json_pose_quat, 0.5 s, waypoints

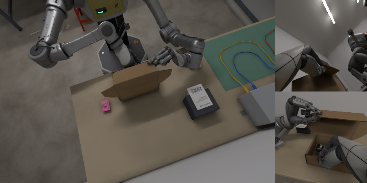R 607 51 72, 5 49 -87, 99 -13 -1, 0, tips 17 43 134, 21 56 135, 7 48 68, -11 47 60. L 701 85 201, 11 -99 -8, 15 9 -98, 0, tips 18 -44 133, 17 -60 136, 7 -48 68, -11 -47 60. Base. Camera 1022 -35 765, -36 4 -93, 32 94 -9
{"right": {"position": [0.607, 0.051, 0.072], "rotation": [0.174, -0.727, -0.636, -0.189], "gripper": 0.000, "thumb": [0.017, 0.043, 0.134], "index": [0.021, 0.056, 0.135], "middle": [0.007, 0.048, 0.068], "ring": [-0.011, 0.047, 0.060]}, "left": {"position": [0.701, 0.085, 0.201], "rotation": [0.090, 0.017, 0.734, -0.673], "gripper": 0.000, "thumb": [0.018, -0.044, 0.133], "index": [0.017, -0.060, 0.136], "middle": [0.007, -0.048, 0.068], "ring": [-0.011, -0.047, 0.060]}, "base": [0.000, 0.000, 0.000]}

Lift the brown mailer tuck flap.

{"right": {"position": [0.607, 0.052, 0.072], "rotation": [0.176, -0.725, -0.639, -0.191], "thumb": [0.017, 0.042, 0.134], "index": [0.020, 0.058, 0.135], "ring": [-0.011, 0.046, 0.061]}, "left": {"position": [0.703, 0.094, 0.196], "rotation": [0.097, 0.025, 0.736, -0.670], "gripper": 0.003, "thumb": [0.016, -0.035, 0.133], "index": [0.017, -0.068, 0.135], "middle": [0.007, -0.048, 0.070], "ring": [-0.011, -0.046, 0.063]}}
